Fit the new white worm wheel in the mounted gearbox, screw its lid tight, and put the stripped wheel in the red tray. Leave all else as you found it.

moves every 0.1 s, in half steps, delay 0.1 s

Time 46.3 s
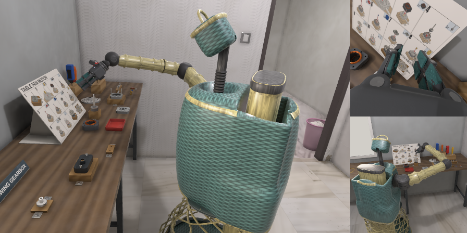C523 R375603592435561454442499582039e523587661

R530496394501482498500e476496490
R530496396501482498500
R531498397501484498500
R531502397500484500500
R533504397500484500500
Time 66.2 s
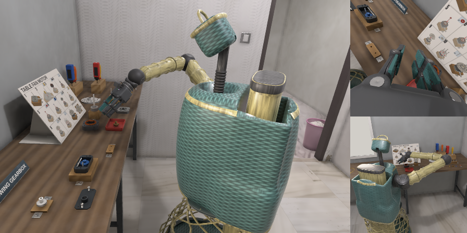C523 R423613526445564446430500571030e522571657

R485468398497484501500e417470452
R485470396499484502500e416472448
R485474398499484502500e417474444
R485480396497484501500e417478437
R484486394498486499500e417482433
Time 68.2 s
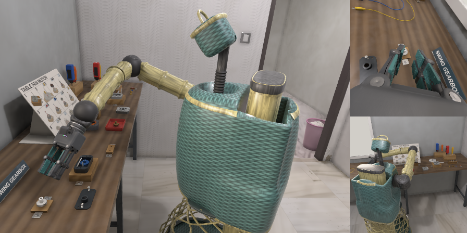C523 R406626415471565430408500539030e447569572

R490506446499496502500
R493502468
hold
R501500498
R500500500500498500500
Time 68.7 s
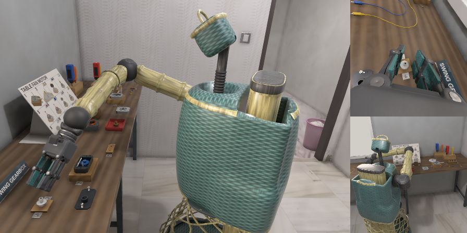C523 R405627407471565429407500537030e445570564

R500500500
R499500502
hold
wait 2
R501500503
hold
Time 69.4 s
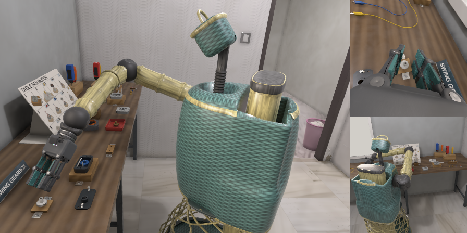C523 R405628407472565429407500536030e445570565

hold
hold
R497514491
R494526485
R494532485
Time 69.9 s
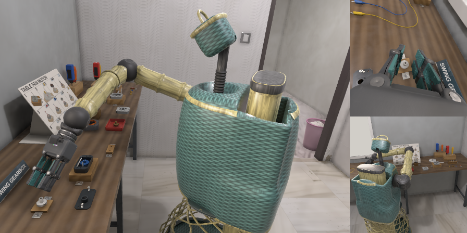C523 R404629406472565429407500536030e444572563

R495530490
R497524495
R501518498
R502510501
hold
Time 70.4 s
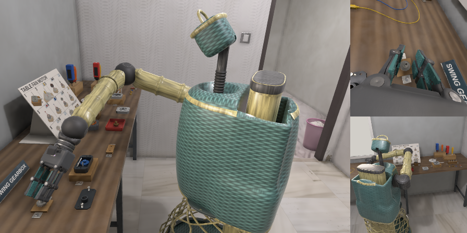C523 R404636405472565429407500536030e443575561

R500500500
R501500498500500500470
hold
R500500500
hold
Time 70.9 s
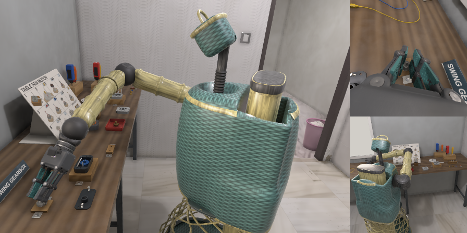C523 R404636404472565429407500536011e443575561

hold
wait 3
R500490500
R500480500
R500472500
R501468503
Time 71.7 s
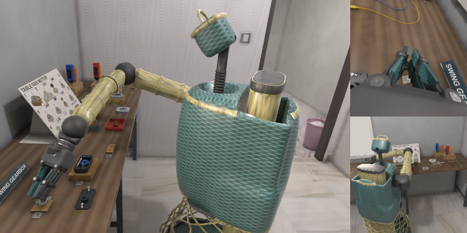C523 R403634405472565429407500536011e444573561

R506466513
R512464529
R519460550
R526460567
R531468579
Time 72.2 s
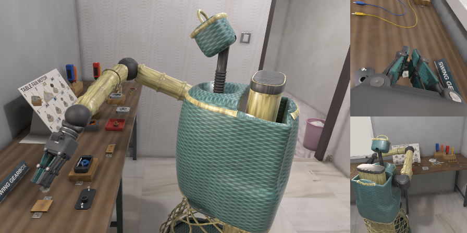C523 R407624413472564429407500537011e448567572

R534478584
R535488587
R534494589
R534498589
R532502582
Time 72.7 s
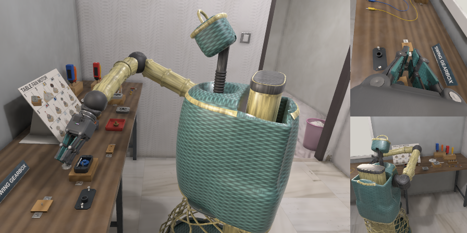C523 R416619436472564429407500537011e458564596

R525506565
R518512548
R509518524
R504520508
R500514500
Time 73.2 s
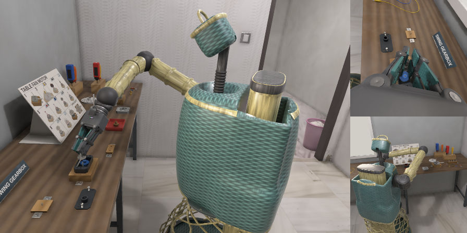C523 R421622450472564429407500536011e463566607

hold
hold
hold
R500504500
R500510500
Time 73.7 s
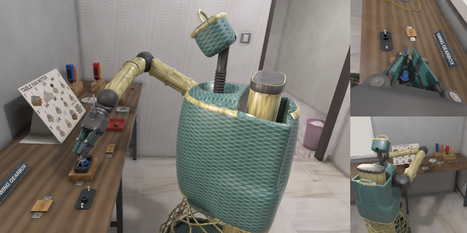C523 R421623450472565429407500536011e463566607

R500512500
R501510498
hold
R500502500
hold
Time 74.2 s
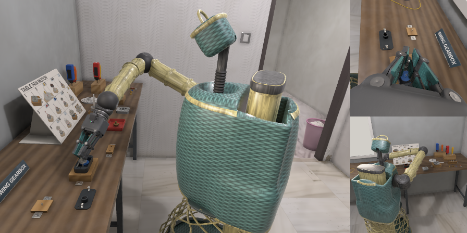C523 R421625450472565429407500536011e462567607

hold
R500506500
R500512500
R500514500e495516503
R500514500
R500512500
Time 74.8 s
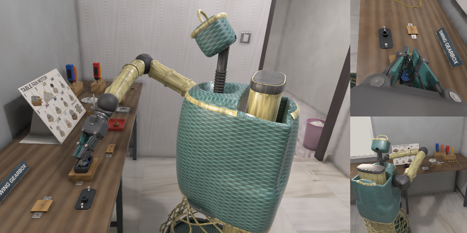C523 R421628450472565429407500536011e462570607

R500510500
R500506500
hold
hold
hold
R502500501500500500519
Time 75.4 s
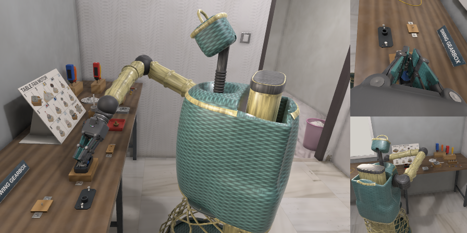C523 R421630450472565429407500536011e461571607

hold
hold
hold
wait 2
R501492498
R501476498
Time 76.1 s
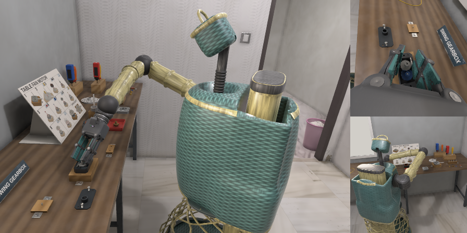C523 R421630450472565429407500536030e461571607

R504470487500500500503
R512478468
R522490444500500500504
R532496422
R540500410500500500503
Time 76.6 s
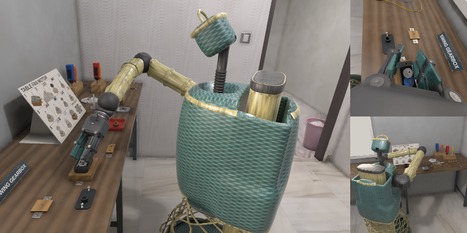C523 R425624441472565429407500536036e458566597

R542506404
R537516411e462512416
R532526426e465528426
R523530449e473530447
R513530473e483528469
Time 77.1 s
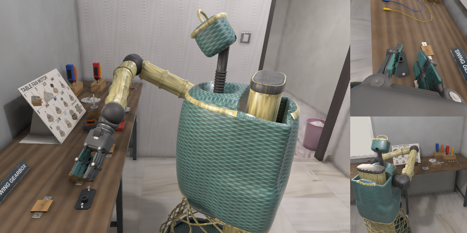C523 R435629418472565429407500536039e448569576

R506522489e491520489
R503510499e497510497
R500502500e499502502
hold
hold
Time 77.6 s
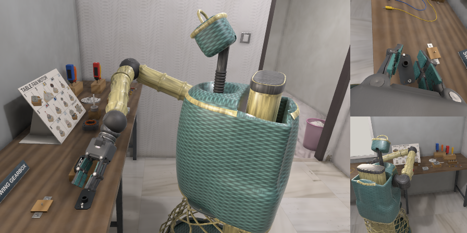C523 R436632416472565429407500536039e447571574

R499500502
hold
R499500502
R499500502
hold
hold
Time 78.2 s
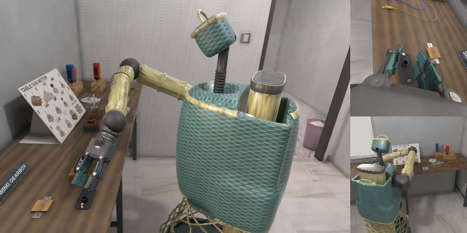C523 R435632416472565429407500536039e447571575

hold
R497512491500502500500
R495524484
R495530484
R497528491
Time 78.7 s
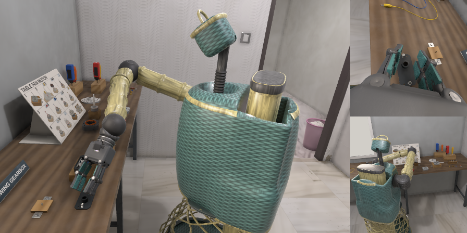C523 R435637413472565429407500537039e445575572

R499522496
R499518497
R500510500
hold
hold
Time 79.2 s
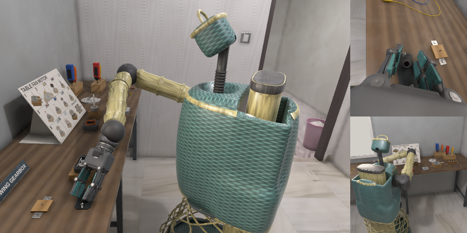C523 R434641413472565429407500537039e444578571

hold
hold
hold
R501500498
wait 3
R500500500500500500461
hold
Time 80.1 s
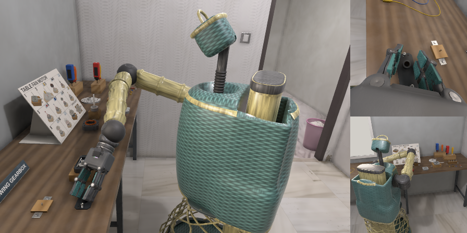C523 R434641413472565429407500537038e444578571

hold
hold
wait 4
R501498503
R503498503
R501494503
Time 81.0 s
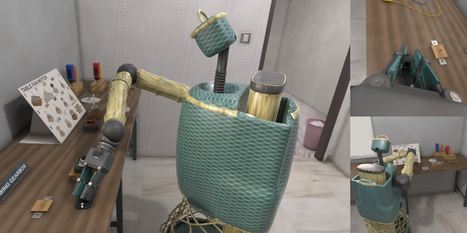C523 R435640413472565429407500537019e445578572

R499488502
R500482500
R502476501
R499466504
R495452509
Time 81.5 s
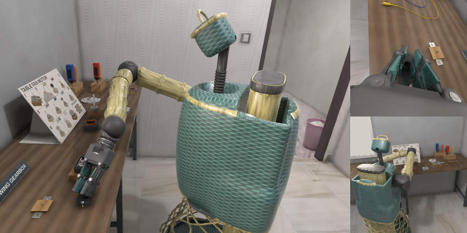C523 R435635414472565429407500537019e446573572

R492434518
R488426530
R480440555
R471462577e534486578
R466482592
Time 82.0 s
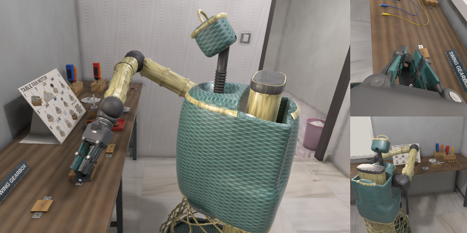C523 R430619426472565429407500537019e454562585

R465494594
R468500586
R473502575
R480504555
R487506534
